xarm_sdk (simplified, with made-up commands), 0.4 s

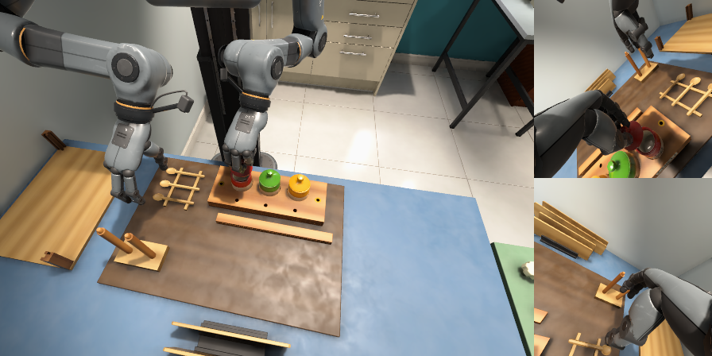R 508 -76 184, 0 0 -100, 93 -36 0, 72, tips 17 2 124, 28 91 124, 6 91 125, -13 40 67. L 419 105 148, 0 1 -100, -94 34 0, 8, tips 17 -34 124, 25 -60 124, 6 -57 125, -13 -42 56. Base. Camera 785 184 631, -55 -2 -83, -4 100 0
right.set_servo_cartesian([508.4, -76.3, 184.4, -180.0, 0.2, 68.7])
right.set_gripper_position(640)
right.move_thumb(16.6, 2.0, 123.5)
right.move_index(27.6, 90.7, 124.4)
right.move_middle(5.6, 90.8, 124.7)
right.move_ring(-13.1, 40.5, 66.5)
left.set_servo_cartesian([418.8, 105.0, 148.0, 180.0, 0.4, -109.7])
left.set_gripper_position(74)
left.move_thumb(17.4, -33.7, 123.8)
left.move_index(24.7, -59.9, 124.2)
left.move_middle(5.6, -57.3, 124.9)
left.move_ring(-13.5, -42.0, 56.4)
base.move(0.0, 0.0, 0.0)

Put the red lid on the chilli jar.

right.set_servo_cartesian([508.8, -76.2, 184.3, -180.0, 0.2, 68.7])
right.set_gripper_position(641)
right.move_thumb(16.3, 2.1, 123.5)
right.move_index(27.7, 90.1, 124.4)
right.move_middle(5.6, 90.7, 124.7)
right.move_ring(-13.3, 40.5, 66.0)
left.set_servo_cartesian([411.9, 97.0, 128.1, 179.8, 0.1, -109.8])
left.set_gripper_position(0)
left.move_thumb(17.4, -42.7, 120.8)
left.move_index(24.7, -55.9, 123.2)
left.move_middle(5.6, -51.3, 122.9)
left.move_ring(-13.5, -43.0, 56.4)
